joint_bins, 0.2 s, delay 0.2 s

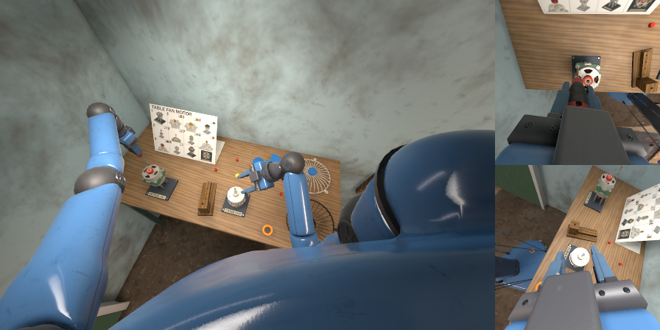R joints 10 -11 135 44 -105 -82, 393 -119 1126, 29 63 -72, 95 -9 30, 50. L joints 6 59 34 0 -89 -51, 737 281 1100, 6 0 -100, -71 -70 -4, 31. Torso joints 840. Base. Camera 96 -24 1752, 50 -19 -84, -35 -94 0

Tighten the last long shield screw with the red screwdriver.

128 128 128 128 128 128 137 128 130 125 128 128 218 0 128 128 128 128
